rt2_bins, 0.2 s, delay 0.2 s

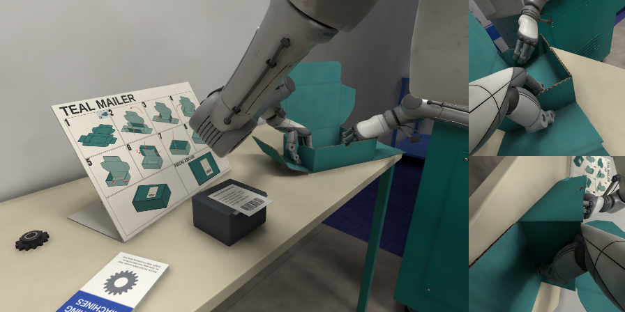R 575 -304 22, 74 -6 -67, 7 100 -1, 0, tips 18 47 132, 20 59 135, 5 59 135, -12 58 132. L 544 -58 21, -24 0 -97, 1 100 0, 3, tips 17 -42 132, 25 -62 135, 8 -61 135, -12 -56 131. Base. Camera -145 513 372, 84 -41 -36, -44 -90 -1

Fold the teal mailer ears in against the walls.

0 128 128 128 128 128 128 255 128 128 128 128 128 128 128 128 128 128 128 128 128 128 140 128 128 128 185 127 133 128 128 126 128 127 124 127 128 126 128 128 128 128
